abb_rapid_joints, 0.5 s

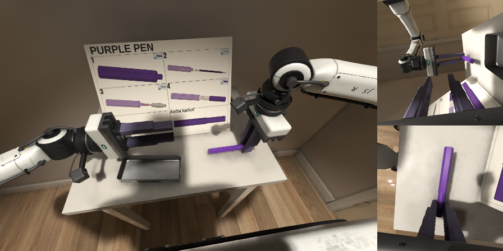R joints 84 58 -84 124 -92 93 -24, 371 -227 32, 1 -1 -100, 100 1 1, 15. L joints 49 58 -71 114 -16 37 -12, 380 8 135, 0 -100 0, 0 0 -100, 36. Torso joints 328. Base. Head -8 50. Camera 146 -11 433, 64 -9 -77, -14 -99 0
T_ROB_R: MoveAbsJ [84.1,57.6,-83.6,124.5,-92.3,93.1,-23.9], vmax, fine, tool0;
T_ROB_R: g_MoveTo 14.8;
T_ROB_L: MoveAbsJ [49.3,58.3,-71.4,114.0,-16.4,36.8,-11.5], vmax, fine, tool0;
T_ROB_L: g_MoveTo 36.2;
Set_torso [328.0];
Set_base [0.0,0.0,0.0];
Set_head [-8.0,50.1];

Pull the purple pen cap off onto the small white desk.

T_ROB_R: MoveAbsJ [94.1,45.1,-78.9,118.7,-80.6,101.1,-15.3], vmax, fine, tool0;
T_ROB_R: g_MoveTo 9.5;
T_ROB_L: MoveAbsJ [48.8,58.1,-71.4,113.7,-16.4,36.9,-12.0], vmax, fine, tool0;
Set_base [0.0,0.1,0.0];
